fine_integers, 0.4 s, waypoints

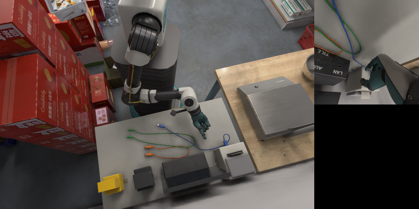R 353 -443 930, 54 -83 -12, 21 27 -94, 15, tips 15 26 124, 15 68 125, 7 44 74, -10 41 65, -22 40 59. Base. Camera 165 -659 1844, -9 36 -93, 98 17 -3
35272,-44280,92989,-2437,19830,-15949,1463,1523,2609,12423,1491,6794,12537,667,4350,7368,-995,4063,6546,-2168,3955,5935,0,0,0

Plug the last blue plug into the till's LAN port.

35304,-43858,93183,-2454,19808,-15974,1472,1529,2587,12426,1479,6816,12535,660,4431,7316,-995,4064,6559,-2149,3956,5939,2266,4476,-1733
